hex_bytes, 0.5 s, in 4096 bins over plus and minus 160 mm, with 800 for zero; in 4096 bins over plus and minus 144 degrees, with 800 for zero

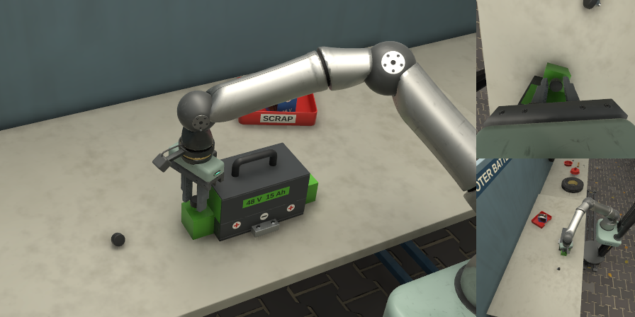R -26 993 1089, 0 100 0, -75 0 66, 30. Camera 1918, 4 63 78, 100 -6 0

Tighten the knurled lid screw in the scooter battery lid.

7F37E7801801800736D0D
